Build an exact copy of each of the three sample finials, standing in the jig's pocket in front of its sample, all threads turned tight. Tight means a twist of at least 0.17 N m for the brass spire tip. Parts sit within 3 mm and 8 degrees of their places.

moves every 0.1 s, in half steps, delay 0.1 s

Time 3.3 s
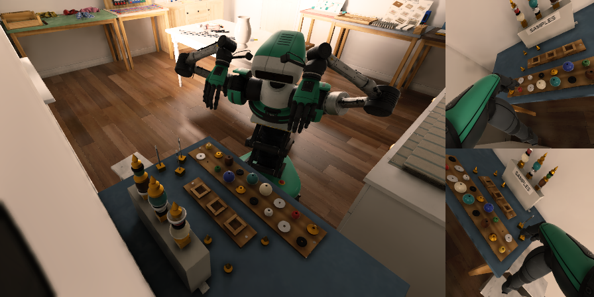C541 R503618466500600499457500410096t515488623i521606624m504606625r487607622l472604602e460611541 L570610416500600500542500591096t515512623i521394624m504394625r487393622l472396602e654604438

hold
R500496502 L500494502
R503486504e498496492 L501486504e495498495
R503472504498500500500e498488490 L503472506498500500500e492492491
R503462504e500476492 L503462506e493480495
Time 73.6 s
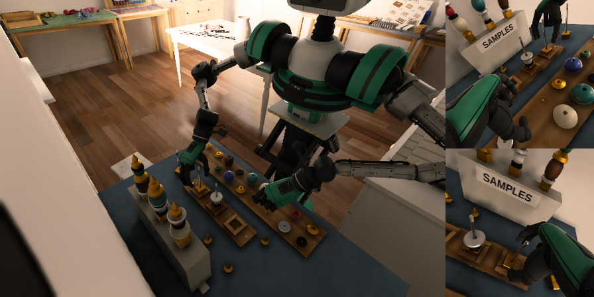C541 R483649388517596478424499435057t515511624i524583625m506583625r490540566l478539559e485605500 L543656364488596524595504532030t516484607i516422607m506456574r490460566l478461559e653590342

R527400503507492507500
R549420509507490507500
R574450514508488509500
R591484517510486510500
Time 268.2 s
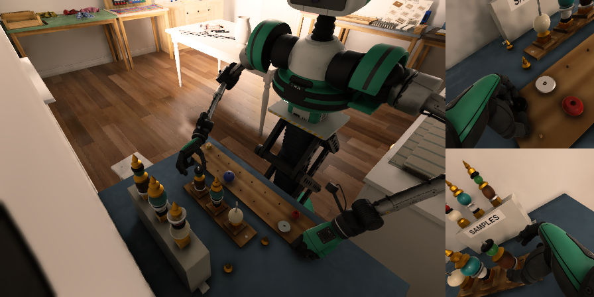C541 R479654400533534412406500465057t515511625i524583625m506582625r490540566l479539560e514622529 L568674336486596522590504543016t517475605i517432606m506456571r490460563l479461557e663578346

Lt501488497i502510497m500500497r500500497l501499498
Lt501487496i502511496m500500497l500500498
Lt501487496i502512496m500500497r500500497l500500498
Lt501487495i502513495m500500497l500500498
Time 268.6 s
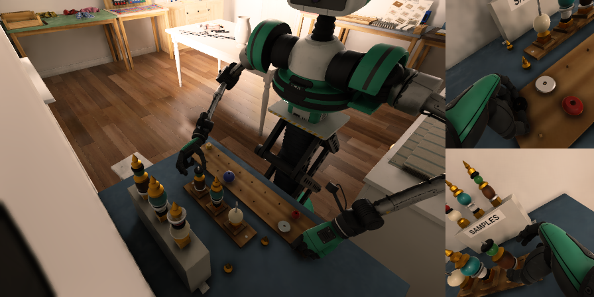C541 R479654400533534412406500465057t515511625i524583625m506582625r490540566l479539560e514622529 L568674336485597522590504543015t517474606i518432606m506456568r490460560l479460554e663578346

Lm500500497r500499497l500499498
hold
L500494500t501486495m500499498l500499499
L500480500
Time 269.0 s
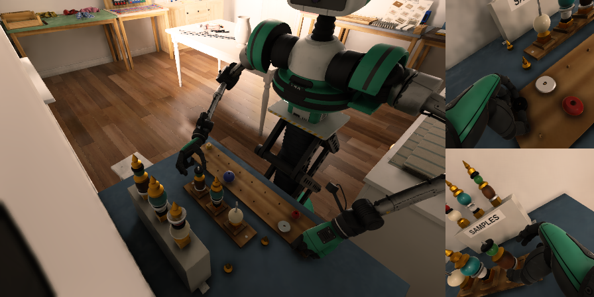C541 R479654400533535412406500465057t515511625i524583625m506582625r490540566l479539560e514622529 L568674336485597522590504543015t518474606i518432607m506456565r490459557l479459552e663578346

L486456501500496500500m500499498r499499499l500499499
L465434507500492500500
L441422513500490498500
R500500500 L422422517502488498500r500498499
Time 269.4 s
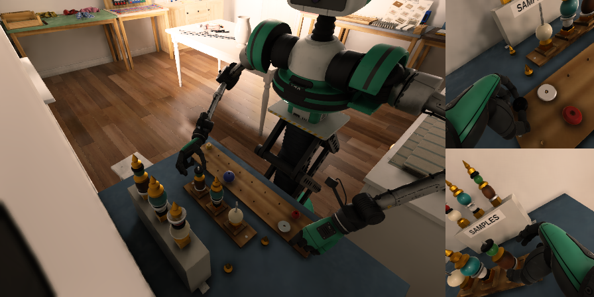C541 R479654400533535412406500465057t515511625i524583625m506582625r490540566l479539560e514622529 L564664337485596521588504547015t518474607i518433607m506455563r490459556l478458551e664576346

L408430520502484500500
L400436521500482500500
L398438522498482500500e426518464
L398440522500484500500e414514464
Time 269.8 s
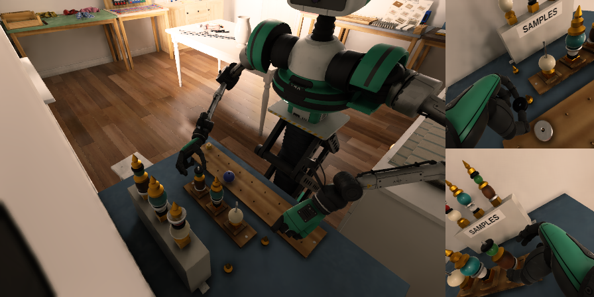C541 R479654400533535412406500465057t515511625i524583625m506582625r490540566l479539560e514622528 L545651340483597520583503556015t518474607i518433607m506455562r490457556l478458551e653580340

L404446521500486500500
L414456519500488500500
L432466515498490500500
L451476512
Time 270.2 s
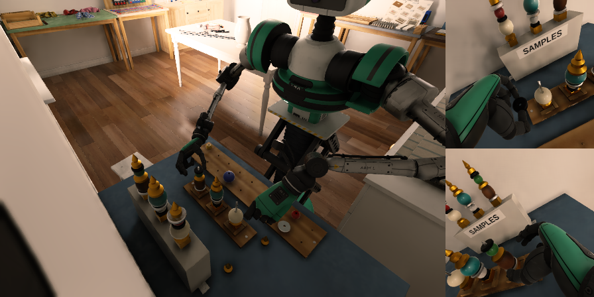C541 R479654400533535412406500465057t515511625i524583625m506582625r490540566l479539560e514622528 L527640344481596519577503564015t518474607i518433607m506455562r490457556l478458551e636583335

L471486508500498500500
L484492503500498500500
L492496502
hold
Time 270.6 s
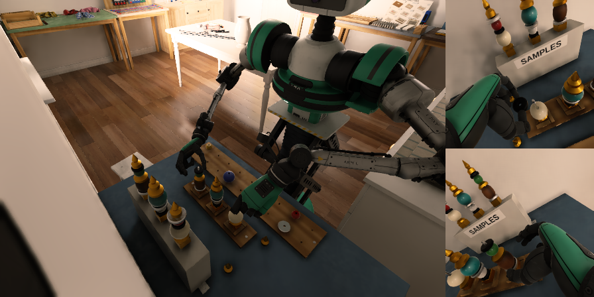C541 R479654400533535412406500465057t515511625i524583625m506582625r490540566l479539560e514622528 L521638345481597518575503566015t518474607i518432607m506455562r490457556l478458551e632583334

hold
hold
L493500507
L487502515
L481504520
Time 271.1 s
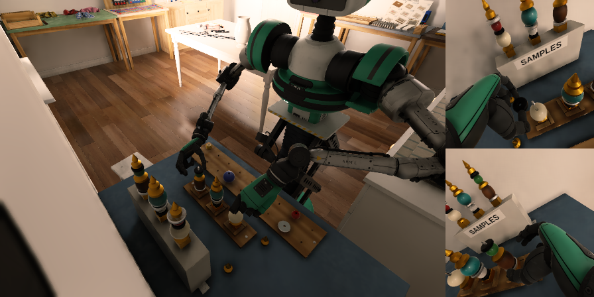C541 R479654400533535412406500465057t515511625i524583625m506582625r490540566l479539560e514622528 L520638346481597518575503566015t518474607i518432607m506455562r490457556l478458551e630584334

L481504520
L485504515
L491504508
L496506503
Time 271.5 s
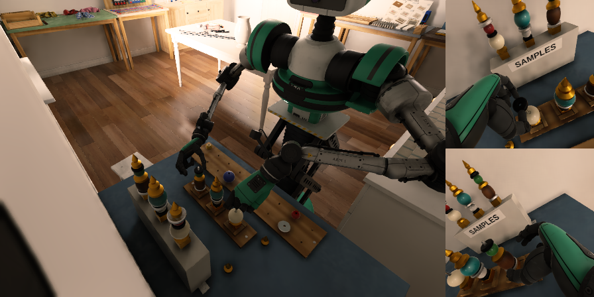C541 R479654400533535412406500465057t515511625i524583625m506582625r490540566l479539560e514622528 L516639350481597518575503566015t518474607i518432607m506455562r490457556l478458551e626585334

L500508502
L500508500
L500508500
L500508500
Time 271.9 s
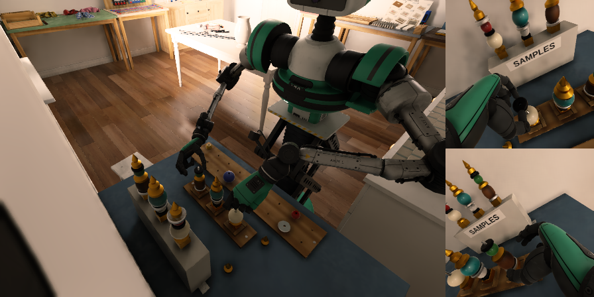C541 R479654400533535412406500465057t515511625i524583625m506582625r490540566l479539560e514622528 L516641350481597518575503566015t518474607i518433607m506455562r490457556l478458551e626586334

L500506500
L500504500
Lt500486493i502512495
hold
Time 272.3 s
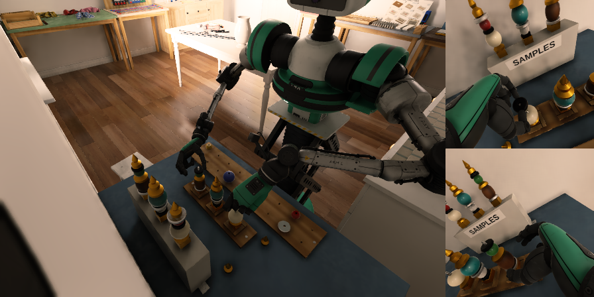C541 R479654400533535412406500465057t515511625i524583625m506582625r490540566l479539560e514622528 L516642350481597518575503566015t518474607i518433607m506455562r490457556l478458551e626587334

hold
L500510500
L500522500e498502500
L500538502e496508501
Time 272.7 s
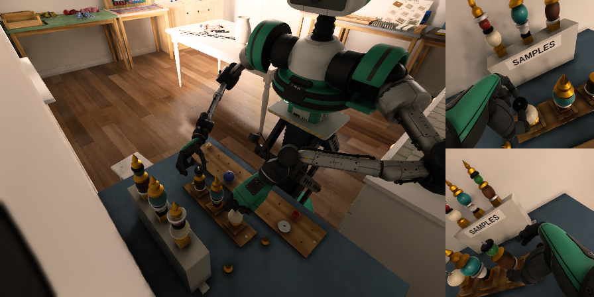C541 R479654400533535412406500465057t515511625i524583625m506582625r490540566l479539560e514622528 L516643350481597518575503566015t517473606i517432608m506455562r490457556l478458551e626587335

L500544500t500491497i501509497e496512503
L500542500t500497499i500503499
L500528500t500501500i500499500
Lt500502500
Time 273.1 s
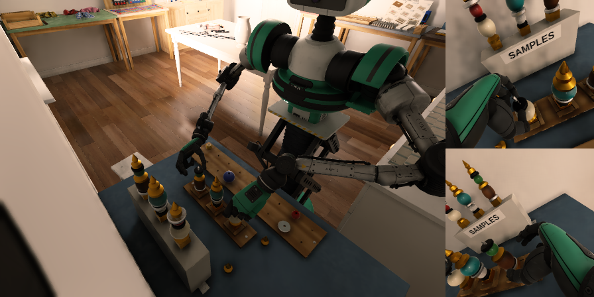C541 R479654400533535412406500465057t515511625i524583625m506582625r490540566l479539560e514622528 L516651350481597518576503565015t517473606i517432608m506455562r490457556l478458551e625589335

L500504500t500503500i500498500
Lt500503500i500497500
Lt499506501i499494500m500501502r500501501l500501501
Lt499505500m500501506r500501502l500500503
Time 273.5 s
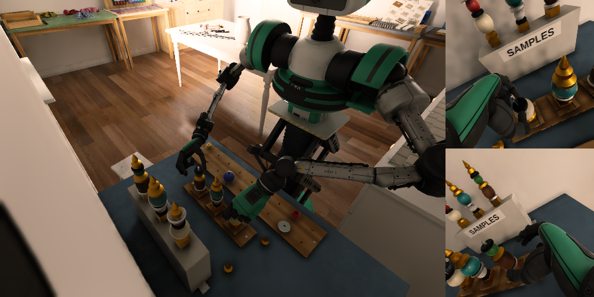C541 R479654400533535412406500465057t515511625i524583625m506582625r490540566l479539560e514622528 L516652350481597518576503566020t517477606i517429608m506455562r490457556l478458551e625590335

Lr500502506l500501503
Lm500500506r500501504l501503504
L500490500m500500506r500501507l501502505
L500478500m500500505r500501505l500500503
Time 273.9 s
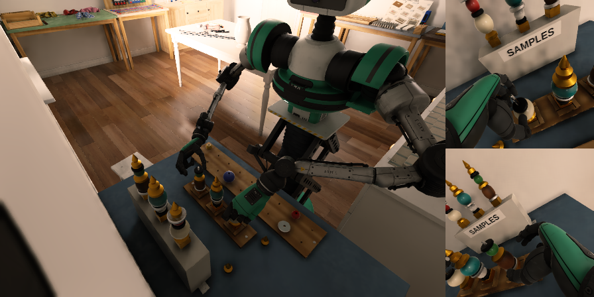C541 R479654400533535412406500465057t515511625i524583625m506582625r490540566l479539560e514622528 L516652350481597518575503566026t516481606i516425608m506456569r490459561l478461555e625590335

L500454500l500499503
L502428500m500500502l500500502
L502404500i500501499r500500501
L500390500t500496500i501505499m500500499r500500499l501500500e504456491
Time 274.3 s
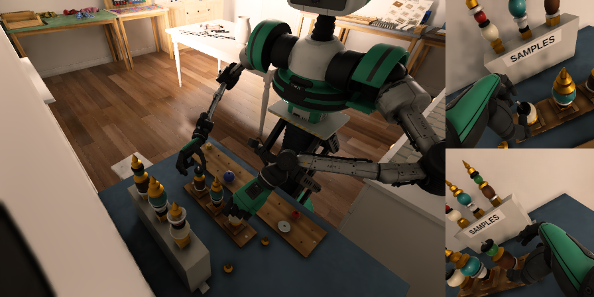C541 R479654400533534412406500465057t515511625i524583625m506582625r490540566l479539560e514622528 L516642350481597517575503566026t516481606i516425608m506456574r490460566l478461559e626585334

L499384496t500499500i500501500m500501500r500500501l501500500
L498384490500498500500t500496499i500504499m500500499r500500499l501500499
L494392479500496500500t501500500i499499500m500500501r500500501l500500501
L490410461t500499500i500502500r500500499l500501500
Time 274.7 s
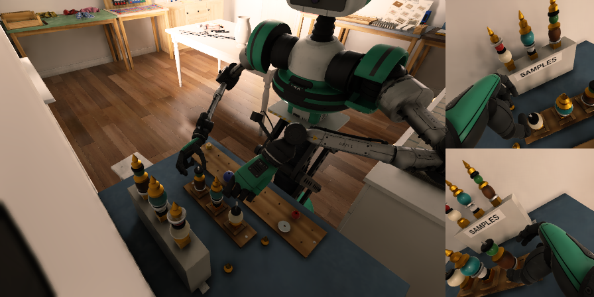C541 R479654400533534412406500465057t515511625i524583625m506582625r490540566l479539560e514622529 L516619349480596517575504566021t516478606i517428607m506457574r490460566l479461559e626577333

L487444441502496498500t500501501i500498501r500500501l500500501
L484486426
L482528420500496500500e498506500
L485564421500494502500e496512501
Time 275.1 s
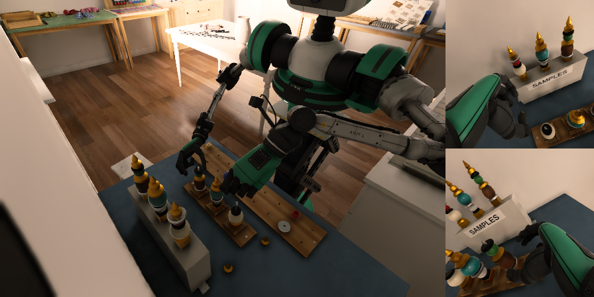C541 R479654400533535412406500465057t515511625i524583625m506582625r490540566l479539560e514622528 L513610336481597518573502568022t516479607i517427608m506456574r490460566l479461560e625576333

L487586431498494502500
L489602443498494500500
L489606453498494500500
L491612463500494500500
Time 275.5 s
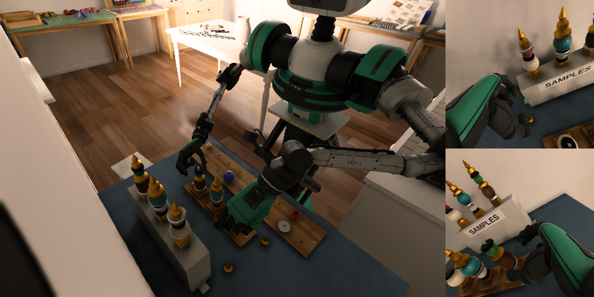C541 R479654400533535412406500465057t515511625i524583625m506582625r490540566l479539560e514622529 L511627323480597517571503571022t516479607i517427608m506456574r490460566l479461560e623581333

L494614471500494502500
L496616478498494502500e485540509
L499608484498494502500e482536510
L498596492e482532510
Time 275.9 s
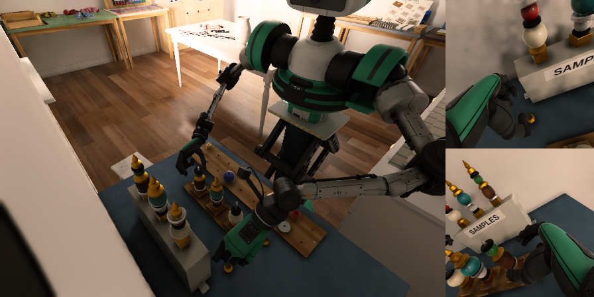C541 R479654400533535412406500465057t515511625i524583625m506582625r490540566l479539560e514622528 L509649317479596516568503573022t516479607i517427608m506456574r490460566l479461560e619589335

L500576498500496500500
L500554500
L500528500
L502512500498500500500
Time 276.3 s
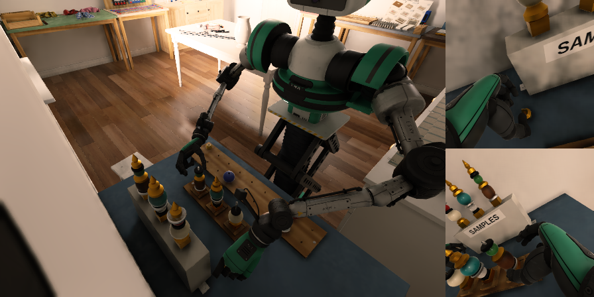C541 R479654400533535412406500465057t515511625i524583625m506582625r490540566l479539560e514622528 L509663316479596516566502575022t516479607i517427608m506456574r490460566l479461560e617593336

hold
hold
L504512499
L506526499
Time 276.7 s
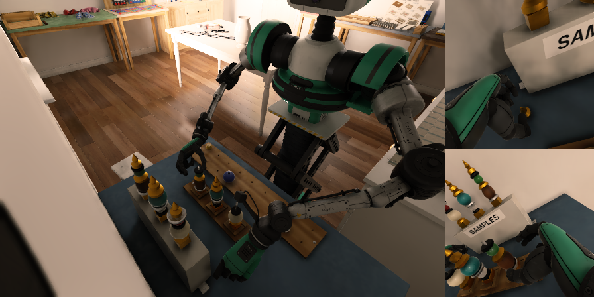C541 R479654400533535412406500465057t515511625i524583625m506582625r490540566l479539560e514622528 L509664316479597515566503575022t516479607i517427608m506456574r490460566l479461560e617594337

L506544499
L502550500t501497500i500503500
L500544500t500498499i500502499r500500499
L500530500t501493498i501506498m500500498r500500498l500500498
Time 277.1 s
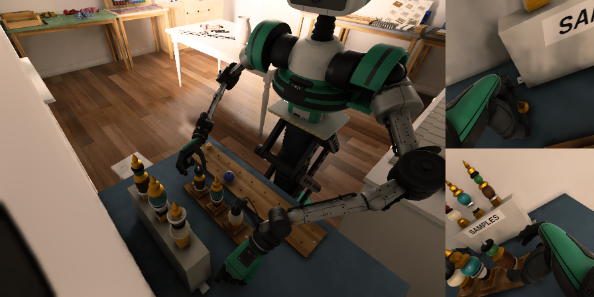C541 R479654400533535412406500465057t515511625i524583625m506582625r490540566l479539560e514622528 L510673316479597515567503575021t517478607i517428608m506456574r490460566l479461560e615598338

L500516500t500501500i500501500m500500499r500500499l500500499
L500506502t500497499i500505499m500500499r500500499l500500499
Lt500502501i500499501m500500501r500500501l500500501
Lt500499500i500502500
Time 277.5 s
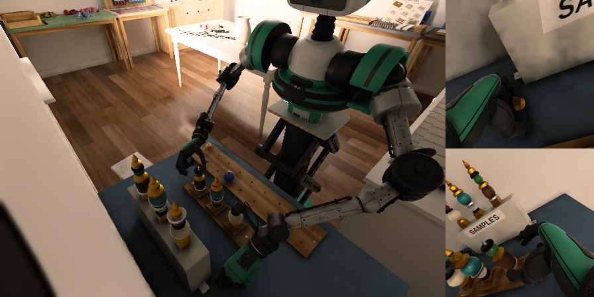C541 R479654400533535412406500465057t515511625i524583625m506582625r490540566l479539560e514622528 L510676316479597515566503575015t517475605i517432607m506456573r490460565l478461559e615599339

Lt500495499i501506499m500500498r500499498l501500499
Lt501490497i502511496m500500497r500500497l501500497
Lt501487496i502513495m500500497r500500497
Lt501488496i502511495m500500497r500500497l501500497
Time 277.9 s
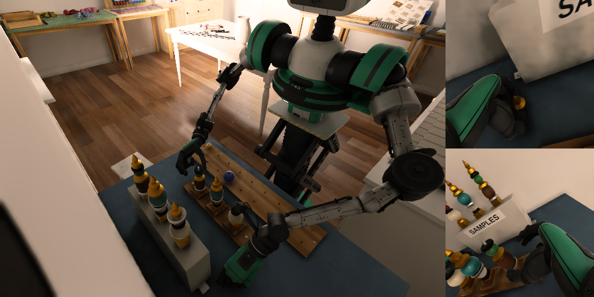C541 R479654400533535412406500465057t515511625i524583625m506582625r490540566l479539560e514622528 L510676316479597515566503575011t517472605i518436606m506456571r490460563l479461557e615599339

Lt501487496m500500497r500500497
Li502512495m500500497l500500498
Lm500500497r500500497l500500498
Lm500500497l500500498
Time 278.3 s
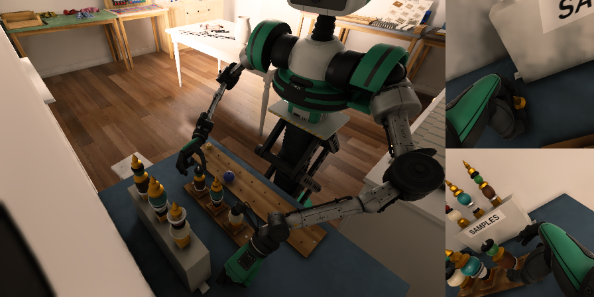C541 R479654400533535412406500465057t515511625i524583625m506582625r490540566l479539560e514622528 L510676316479597515566503575010t517471606i518436607m506456568r490460560l479461555e615599339

hold
Lt501488494m500500497r500499498l500499498
hold
L500494500
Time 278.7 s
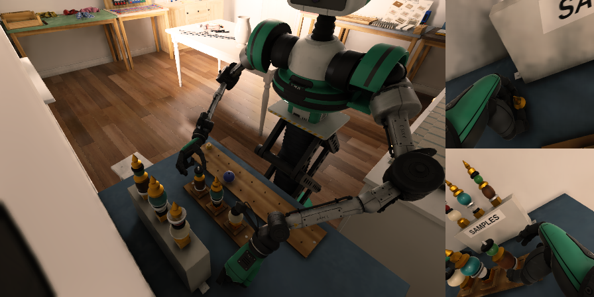C541 R479654400533535412406500465057t515511625i524583625m506582625r490540566l479539560e514622528 L510676316479597515566503575010t517470606i518436607m506456564r491459557l479460552e615599339

L500478500m500499499r499499499l500499499
L498450500
L500420500e517462484
L500398500r500498499l500499500e523454483
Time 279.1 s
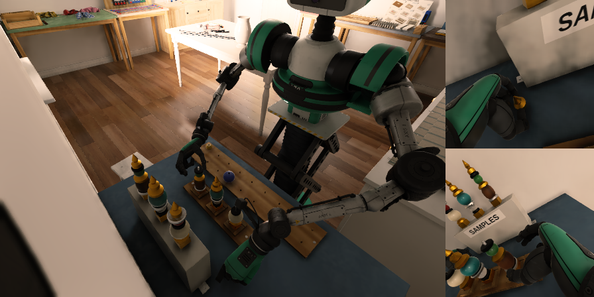C541 R479654400533535412406500465057t515511625i524583625m506582625r490540566l479539560e514622528 L510667316478597515566503575010t517470606i518436607m506455563r490459556l478459551e617595337

L500384500e521452484
L497382505e518456488
L495388515500498500500e510458490
L489400539
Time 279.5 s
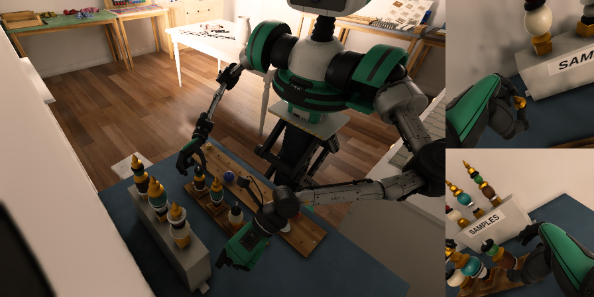C541 R479654400533535412406500465057t515511625i524583625m506582625r490540566l479539560e514622529 L510644317478596514566504575010t517470606i518436607m506455563r490457556l478458551e621586334

L483418569500496500500
L475434592502496498500
L470448606502494498500
L469462614500494500500
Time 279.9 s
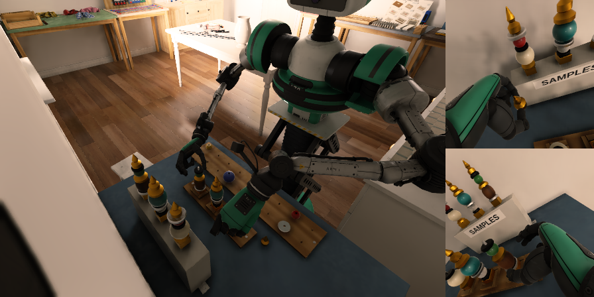C541 R479654400533535412406500465057t515511625i524583625m506582625r490540566l479539560e514622529 L505630333478596514563503577010t517470606i518436607m506455563r490457556l478458551e616583334

L468472616500494500500e440496508
L468482616500494500500e431496511
L468488616500494498500e424500517
L470502616500494498500e423510523
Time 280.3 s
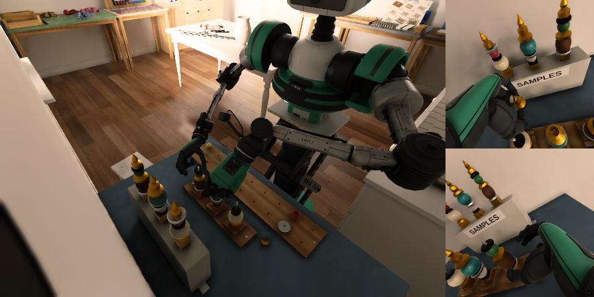C541 R479654400533535412406500465057t515511625i524583625m506582625r490540566l479539560e514622528 L499626357477596513560504580010t517470606i518436607m506455563r490457556l478458551e603583336

L470510616500494500500e419514532
L472524605e425518535
L476536588500496500500
L483542560
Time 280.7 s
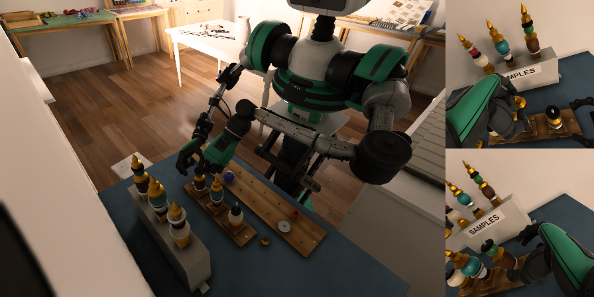C541 R479654400533534412406500465057t515511625i524583625m506582625r490540566l479539560e514622528 L493630377476596512557504582010t517470606i518436607m506455563r490457556l478458551e588586343

L492540534502498500500
L496530513
L501518504
L500508502
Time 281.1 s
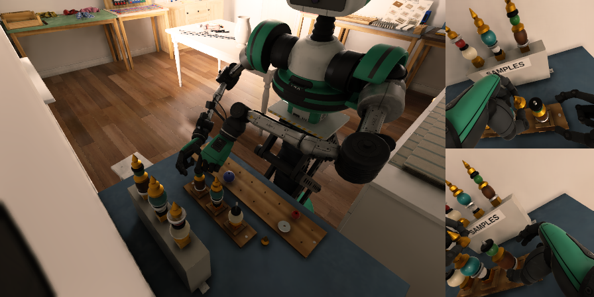C541 R479654400533535412406500465057t515511625i524583625m506582625r490540566l479539560e514622528 L491637382477596512556503583010t517470606i518436607m506455563r490457556l478458551e585590346

hold
L500500500
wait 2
L493500505
L483504509
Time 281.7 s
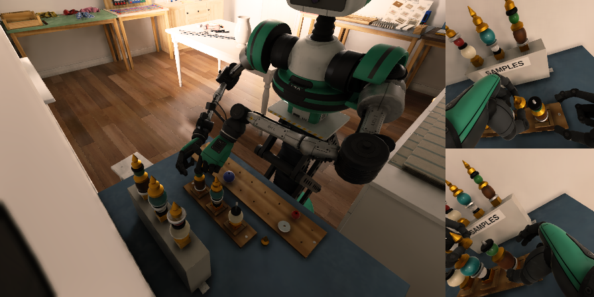C541 R479654400533535412406500465057t515511625i524583625m506582625r490540566l479539560e514622529 L491637382476596512556503583010t517470606i518436607m506455563r490457556l478458551e584590346

L474504515
L474504515
L480504512
L489506506
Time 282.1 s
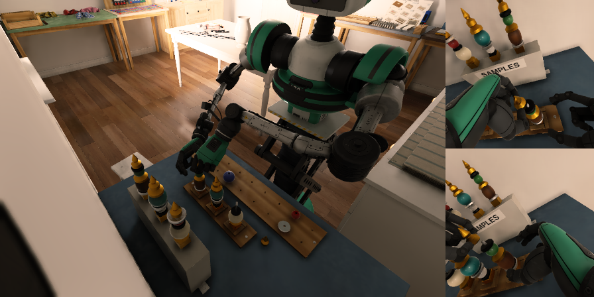C541 R479654400533535412406500465057t515511625i524583625m506582625r490540566l479539560e514622528 L487638385477596512556503583010t517470606i518436607m506455563r490457556l478458551e580591349

L496506503e494496503
L500508500
L502508500
L502508500
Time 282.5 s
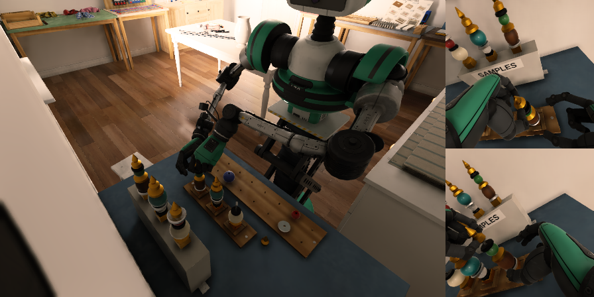C541 R479654400533535412406500465057t515511625i524583625m506582625r490540566l479539560e514622528 L486640385477596512556503583010t517470606i518436607m506455563r490457556l478458551e580591350

hold
hold
hold
L500502500
L500504500
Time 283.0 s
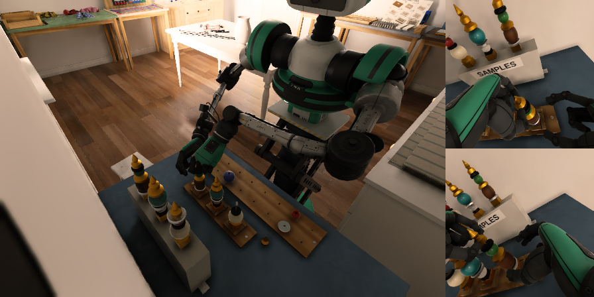C541 R479654400533535412406500465057t515511625i524583625m506582625r490540566l479539560e514622528 L486641385476596512556503583010t517470606i518436607m506455563r490457556l478458551e580592350

L500504500
L500502500
hold
hold
L500500498500514500500
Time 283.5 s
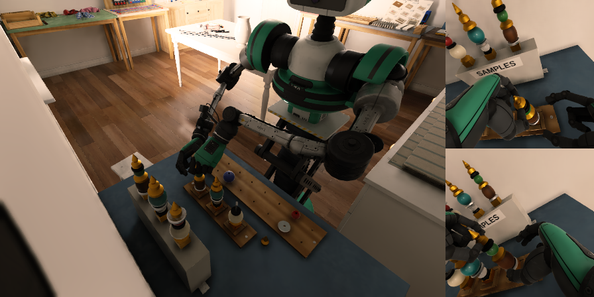C541 R479654400533535412406500465057t515511625i524583625m506582625r490540566l479539560e514622528 L486642385476596512556503583010t517470606i518436607m506455563r490457556l478458551e580592350

L500500498500534500500
L499502496500568500500e544482465
L497502496500594500500
L497502496500598502500e541466468
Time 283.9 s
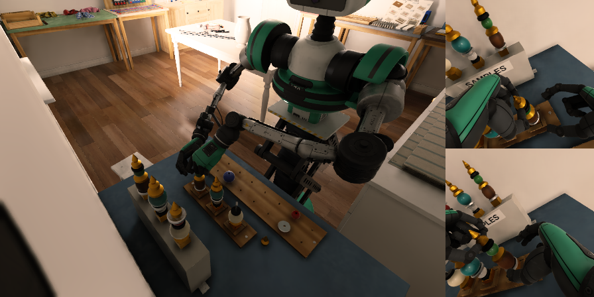C541 R479654400533534412406500465057t515511625i524583625m506582625r490540566l479539560e514622528 L486642385484597520585503553010t518470606i518436607m506455563r490457556l478458551e587589344

L498502498502588502500
L498500498502582502500
L496500499500578502500
L496500499500576502500
